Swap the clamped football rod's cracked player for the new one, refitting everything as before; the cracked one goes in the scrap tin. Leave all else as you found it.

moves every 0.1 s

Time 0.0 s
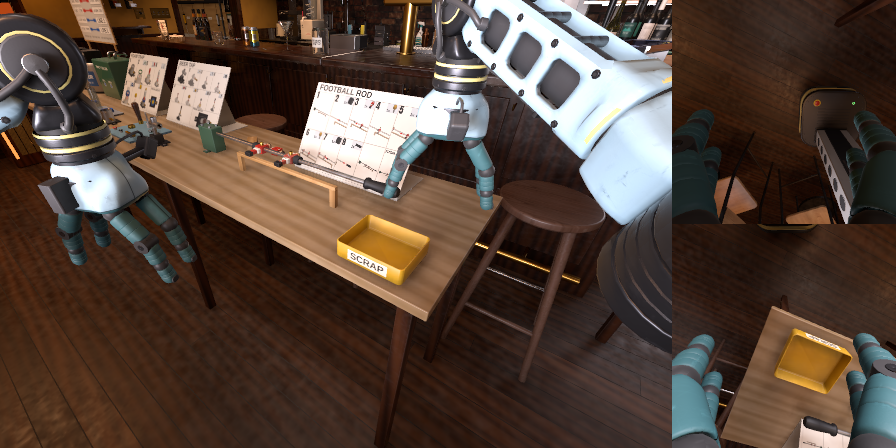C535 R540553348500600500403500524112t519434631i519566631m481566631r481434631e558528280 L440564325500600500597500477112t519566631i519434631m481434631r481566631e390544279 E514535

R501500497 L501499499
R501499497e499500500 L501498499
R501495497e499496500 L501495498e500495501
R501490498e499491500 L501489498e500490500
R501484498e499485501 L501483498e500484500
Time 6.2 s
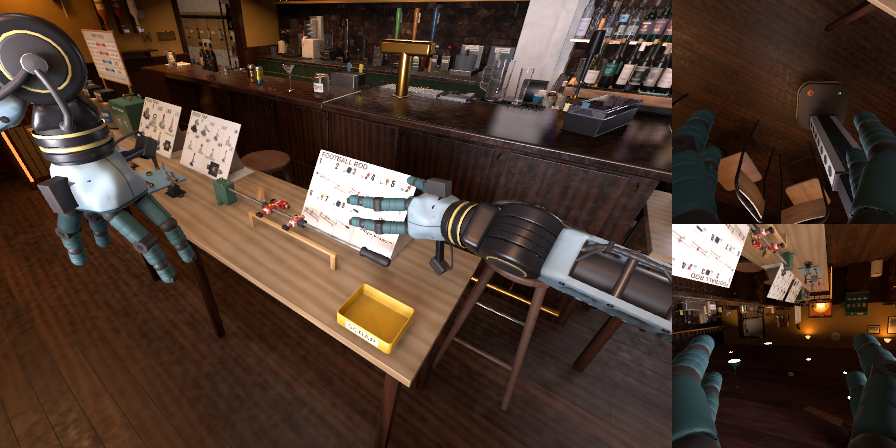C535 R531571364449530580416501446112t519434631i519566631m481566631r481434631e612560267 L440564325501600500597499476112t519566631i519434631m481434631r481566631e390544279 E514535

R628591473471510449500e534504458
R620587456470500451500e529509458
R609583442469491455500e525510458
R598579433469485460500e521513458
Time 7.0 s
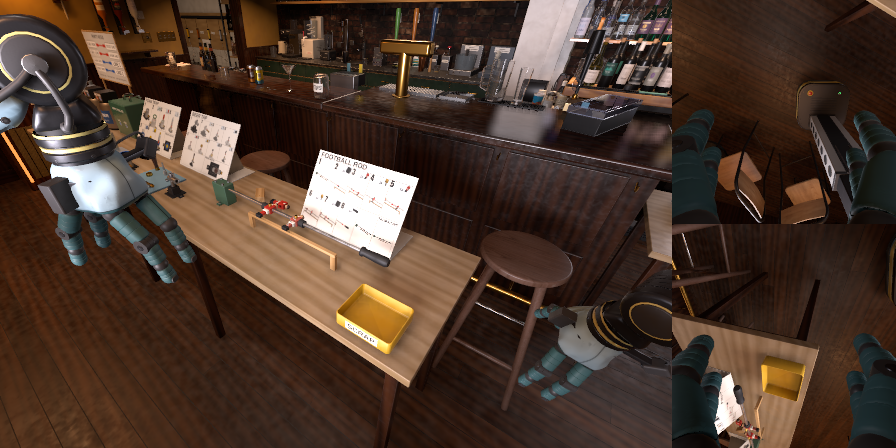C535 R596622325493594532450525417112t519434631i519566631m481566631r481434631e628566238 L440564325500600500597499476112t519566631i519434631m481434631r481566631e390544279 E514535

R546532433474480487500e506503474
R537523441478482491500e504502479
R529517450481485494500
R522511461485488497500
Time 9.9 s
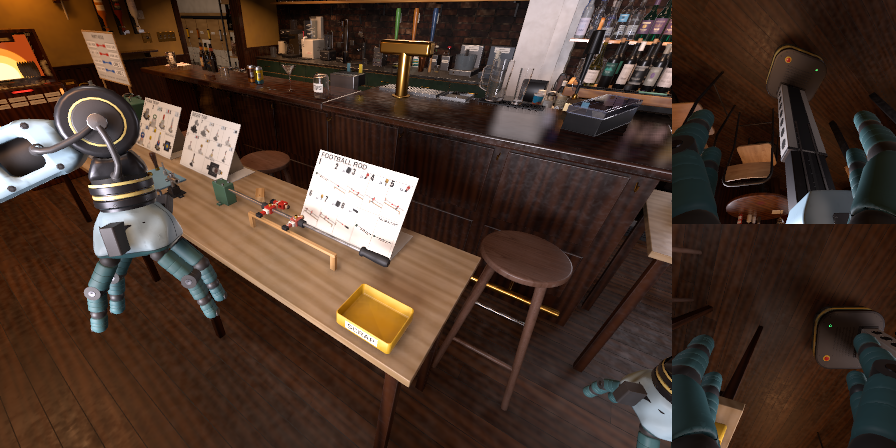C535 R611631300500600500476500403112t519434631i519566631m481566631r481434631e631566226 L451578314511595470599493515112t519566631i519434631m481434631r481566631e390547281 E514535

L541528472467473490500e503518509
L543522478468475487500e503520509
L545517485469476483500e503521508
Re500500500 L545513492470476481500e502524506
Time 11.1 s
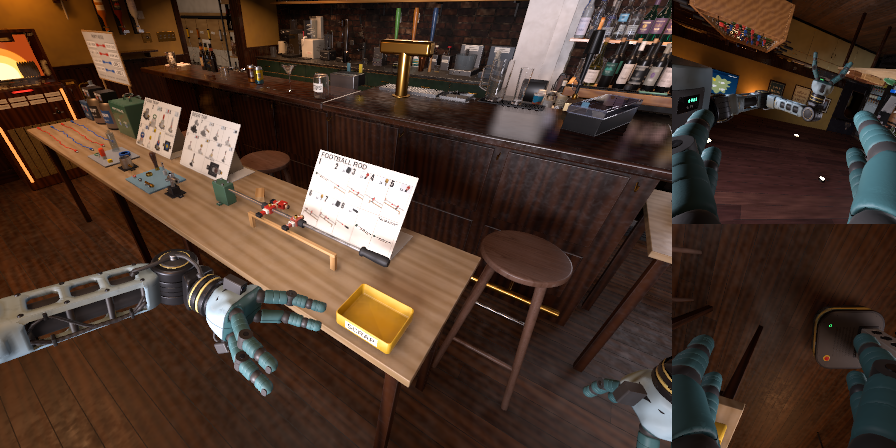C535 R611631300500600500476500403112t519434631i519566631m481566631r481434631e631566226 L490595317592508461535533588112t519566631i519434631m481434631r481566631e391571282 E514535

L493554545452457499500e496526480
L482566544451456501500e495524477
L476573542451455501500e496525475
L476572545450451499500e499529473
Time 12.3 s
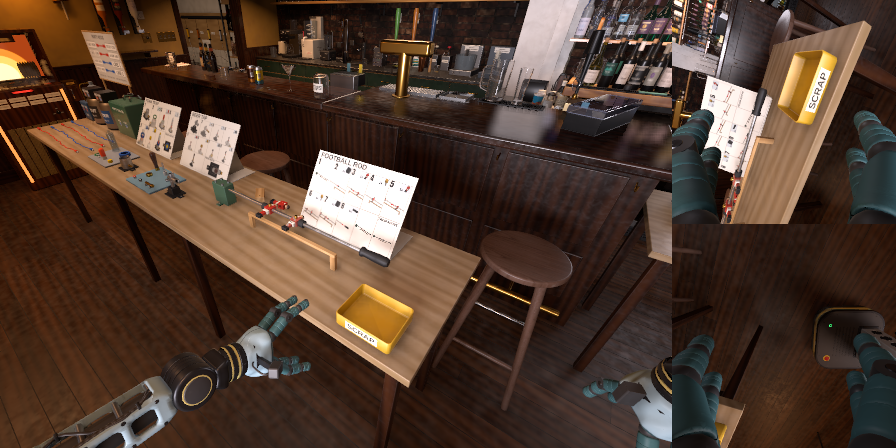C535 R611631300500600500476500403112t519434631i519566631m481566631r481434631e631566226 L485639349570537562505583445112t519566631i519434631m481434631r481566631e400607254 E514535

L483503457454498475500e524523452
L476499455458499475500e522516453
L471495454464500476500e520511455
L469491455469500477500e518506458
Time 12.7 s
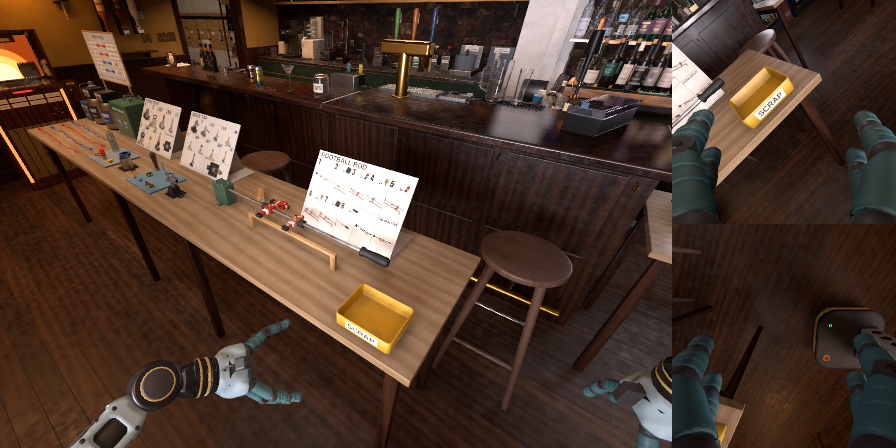C535 R611631300500600500476500403112t519434631i519566631m481566631r481434631e631566226 L478639334580542543525542413112t519566631i519434631m481434631r481566631e408613238 E514535

L469488457474501479500e516503463
L471487461479501482500e514500468
L474487466484501485500e512499473
L478488471488501487500e510498478
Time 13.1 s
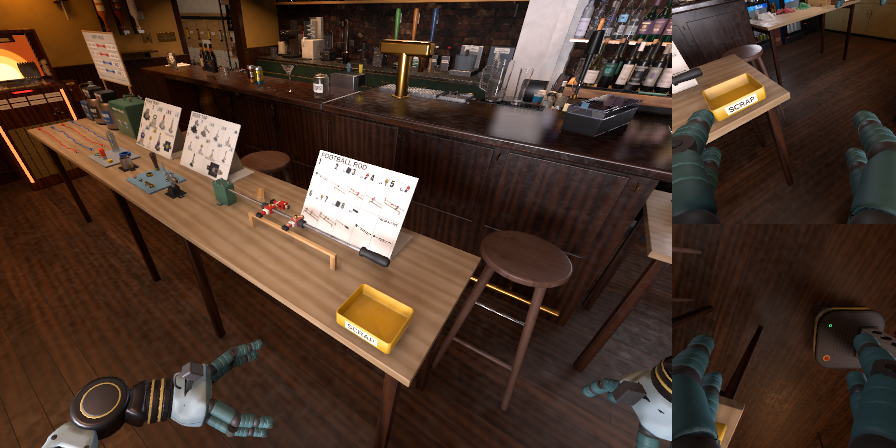C535 R611631300500600500476500403112t519434631i519566631m481566631r481434631e631566227 L469635320589533532530511405112t519566631i519434631m481434631r481566631e413613226 E514535

L482490477491501490500e508498483
L487493483494501493500e505498489
L492496489e503499494
L496498495
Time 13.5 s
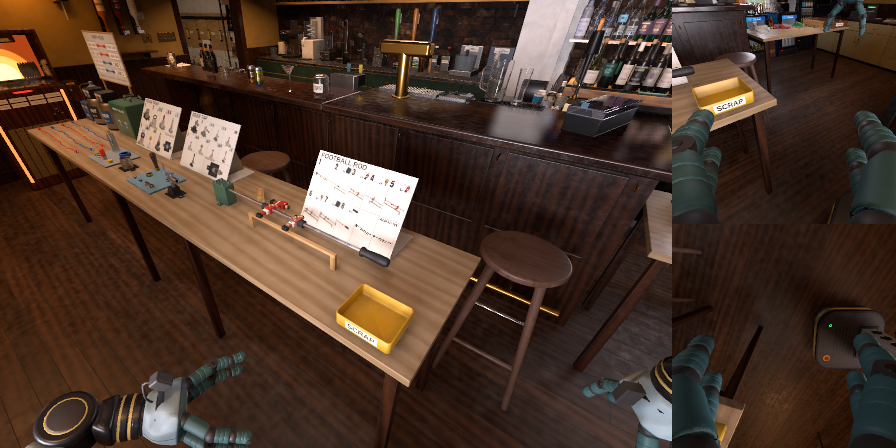C535 R611631300500600500476500403112t519434631i519566631m481566631r481434631e631566227 L464632314592527529530501405112t519566631i519434631m481434631r481566631e415612221 E514535

hold
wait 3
L499499499
L499499498
hold
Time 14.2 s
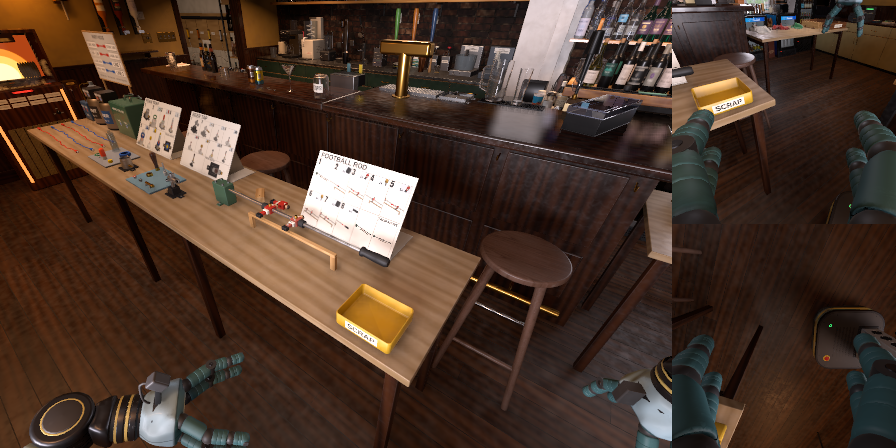C535 R611631300500600500476500403112t519434631i519566631m481566631r481434631e631566227 L464632313592527529530500405112t519566631i519434631m481434631r481566631e415612221 E514535

hold
hold
B500501500
B502503499
B506507497
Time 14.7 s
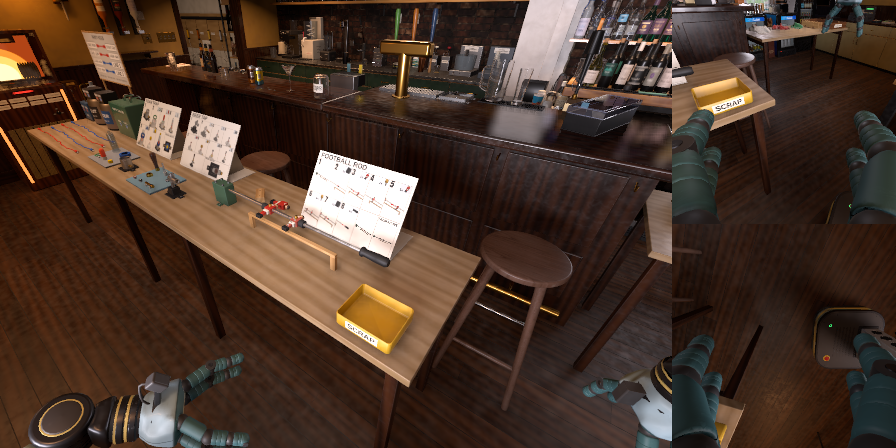C535 R611631300500600500476500403112t519434631i519566631m481566631r481434631e631566227 L464632313592527529530500405112t519566631i519434631m481434631r481566631e415612221 E514535

B509512495
B512517494
B516521493
B519526491
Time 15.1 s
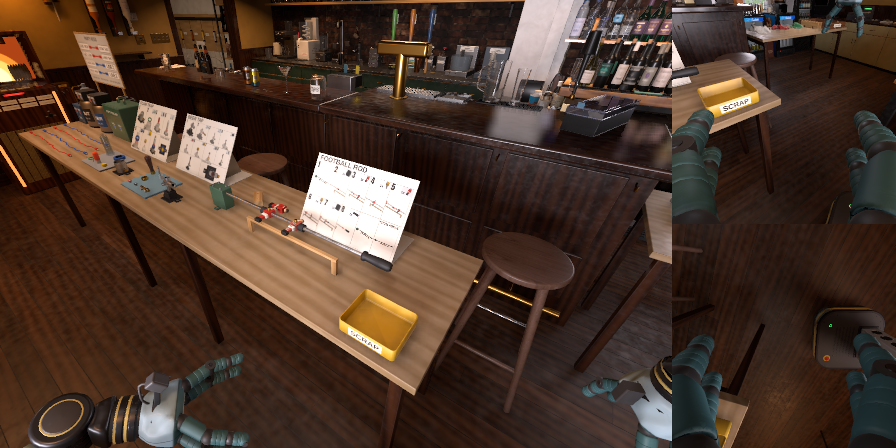C535 R611631301500600500476500403112t519434631i519566631m481566631r481434631e630566227 L464632313592527529530500405112t519566631i519434631m481434631r481566631e415612221 E514535

B521530489
B524533488
B527536487
B530540486
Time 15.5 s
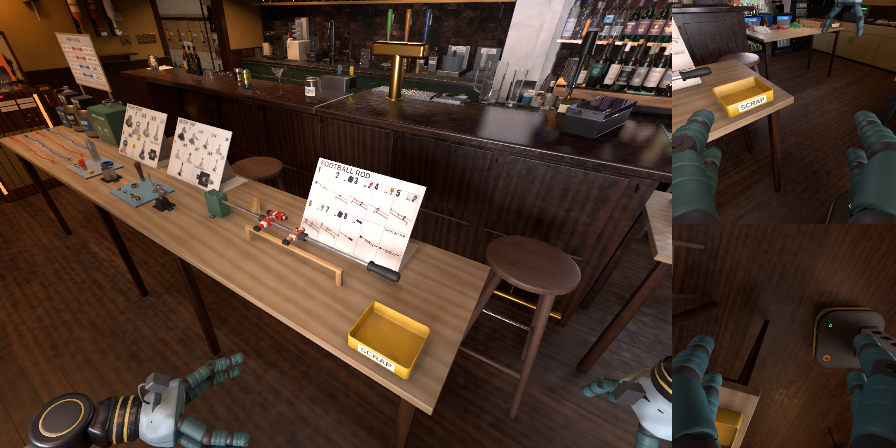C535 R611631301500600500476500403112t519434631i519566631m481566631r481434631e631566227 L464632313592527529530500405112t519566631i519434631m481434631r481566631e415612221 E514535

B532544485
B534547483
B537549482
B539551482
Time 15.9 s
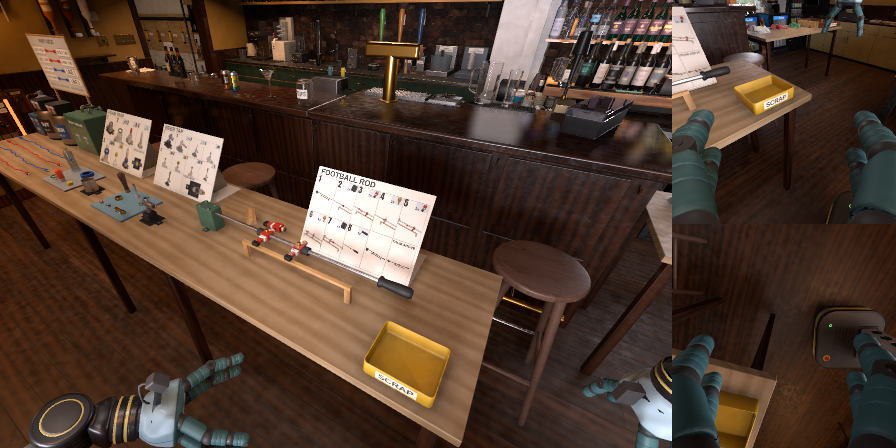C535 R611631300500600500476500403112t519434631i519566631m481566631r481434631e631566227 L464632313592527529530500405112t519566631i519434631m481434631r481566631e415612221 E514535

B540553481
B541555480
B542557479
B543558479
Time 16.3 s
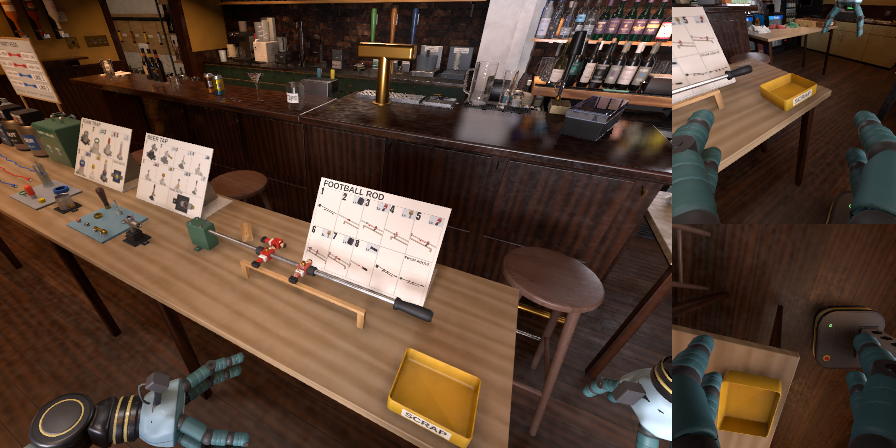C535 R611631300500600500476500403112t519434631i519566631m481566631r481434631e631566227 L464632313592527529530500405112t519566631i519434631m481434631r481566631e415612221 E514535

B544558479
L499500500 B544559479
B544559479
B544559479
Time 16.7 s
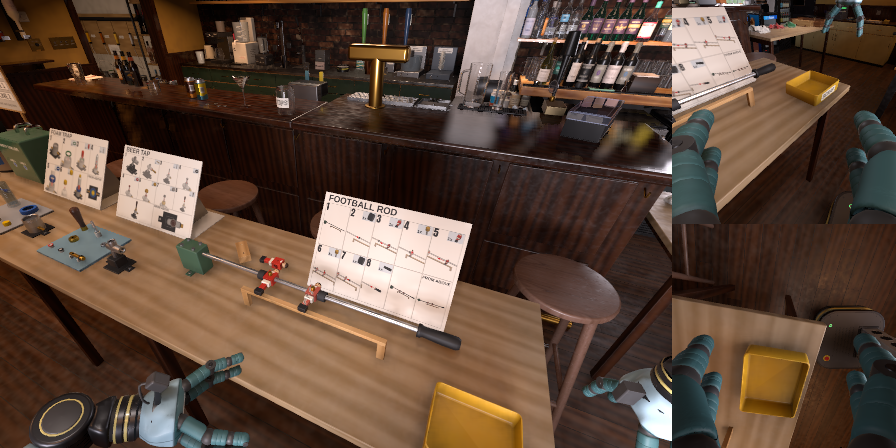C535 R611631300500600500476500403112t519434631i519566631m481566631r481434631e631566227 L464632313592527529530500405112t519566631i519434631m481434631r481566631e415612221 E514535

B544558479
B543557479
B542556480
B541555480
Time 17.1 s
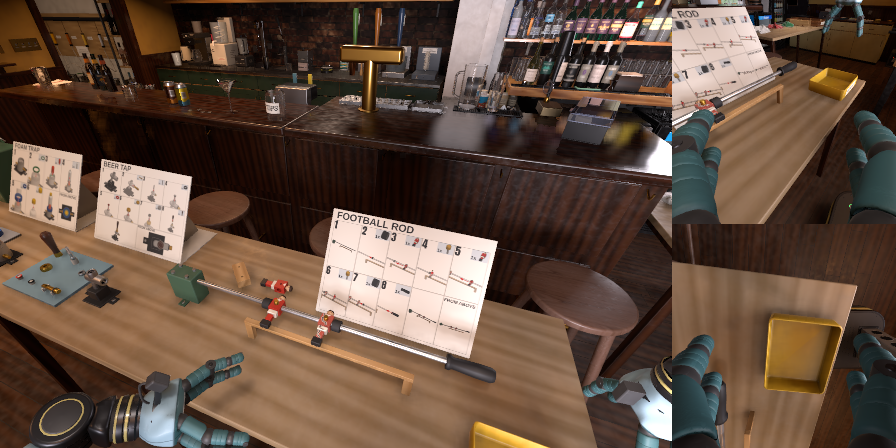C535 R611631300500600500476500403112t519434631i519566631m481566631r481434631e629566228 L464632313592527529530500405112t519566631i519434631m481434631r481566631e413612224 E514535

B539553481
B538550482
B536548483
B533545484
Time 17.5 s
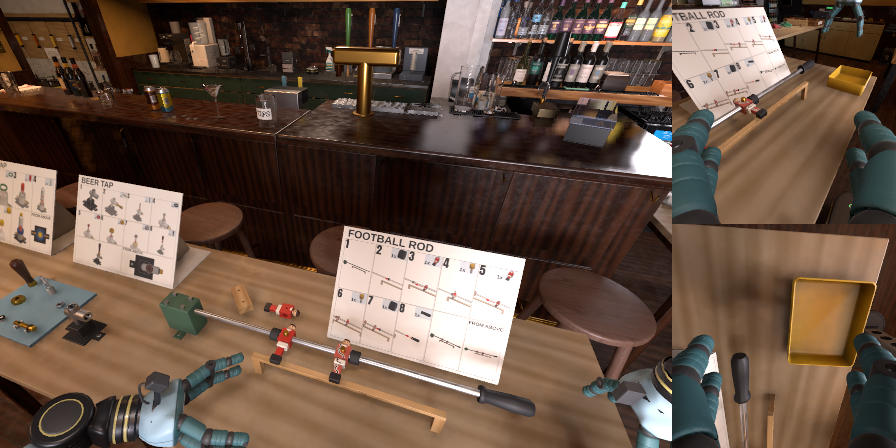C535 R612631300500600500476500403112t519434631i519566631m481566631r481434631e629566228 L464632313592527529530500404112t519566631i519434631m481434631r481566631e413612224 E514535

B531542485
B529539486
B526536487
B523532489
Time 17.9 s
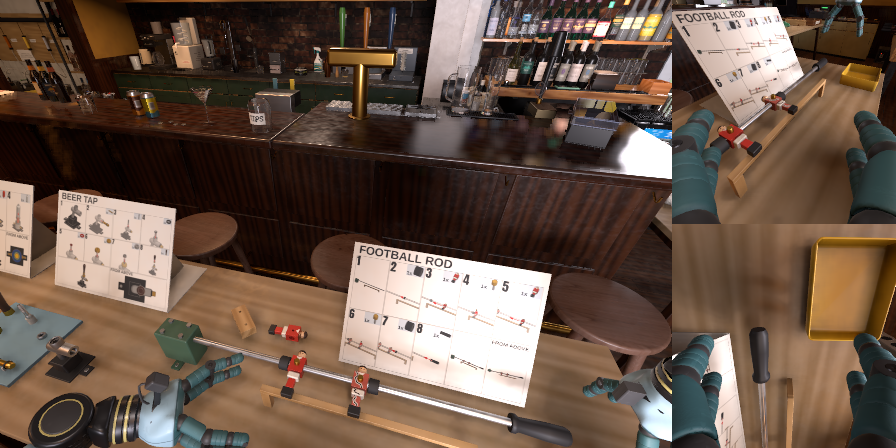C535 R611631300500600500476500403112t519434631i519566631m481566631r481434631e631566226 L464632313592527529530500404112t519566631i519434631m481434631r481566631e415612220 E514535

B520527490
B517523491
L502499498500500500500 B514519493
L501499498 B511515495
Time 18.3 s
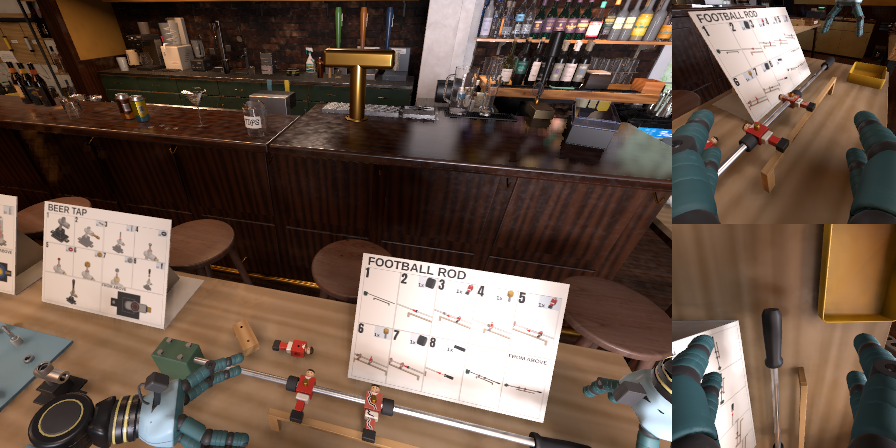C535 R611631300500600500476500403112t519434631i519566631m481566631r481434631e631566227 L464632313592527529530500404112t519566631i519434631m481434631r481566631e415612221 E514535

B508511496
B505506498
hold
hold
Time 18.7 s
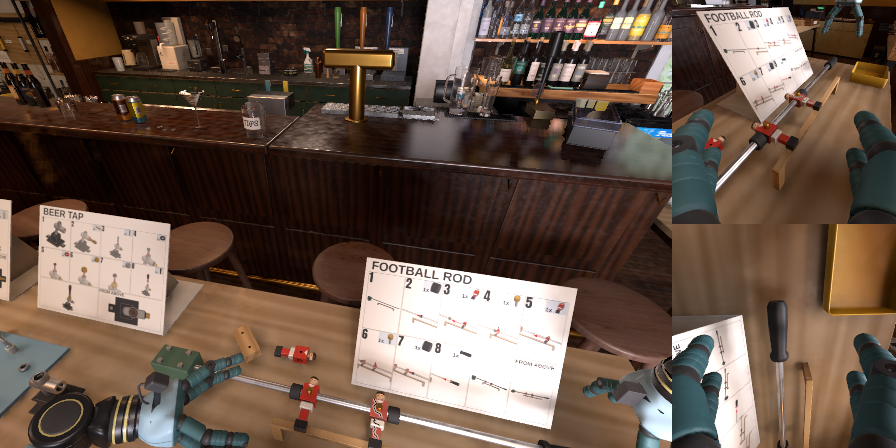C535 R612631300500600500476500403112t519434631i519566631m481566631r481434631e631566226 L464632313592527528530500404112t519566631i519434631m481434631r481566631e416612220 E514535

hold
hold
hold
E499501
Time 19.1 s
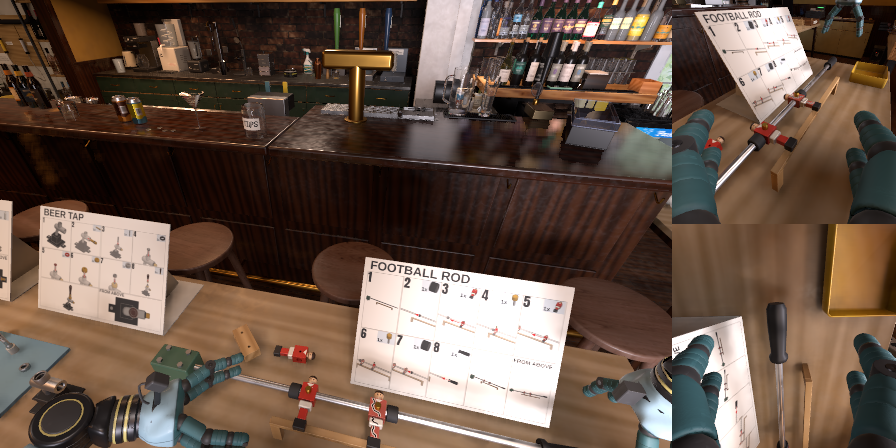C535 R611631300500600500476500403112t519434631i519566631m481566631r481434631e631566227 L464632313592527529530500404112t519566631i519434631m481434631r481566631e415612221 E514535

E490514
E473539
E455565
E448575
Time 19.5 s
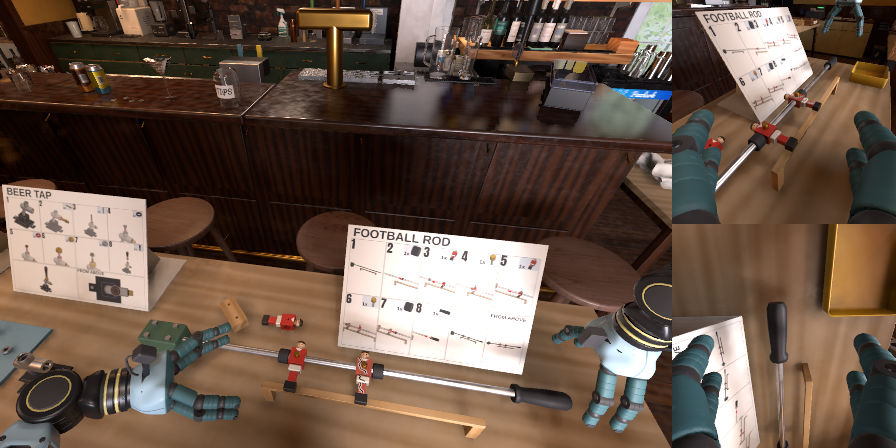C542 R604628311500600500485500401112t519434631i519566631m481566631r481434631e630563239 L456629310589527537538500408112t519566631i519434631m481434631r481566631e416609214 E509542

E457562
hold
hold
hold
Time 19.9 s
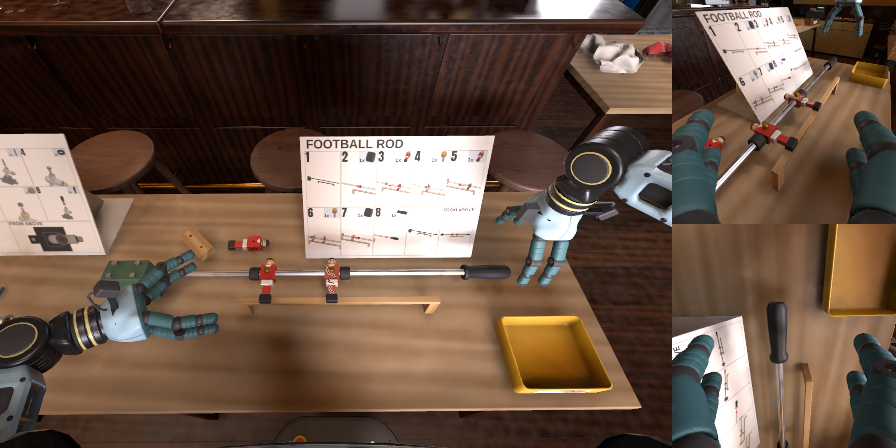C555 R591624327500600500500500400112t519434631i519566631m481566631r481434631e628559260 L445625305583527549551500414112t519566631i519434631m481434631r481566631e419605203 E500554

hold
hold
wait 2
R499505500t500512500i500488500m500488500r500512500
R498512501
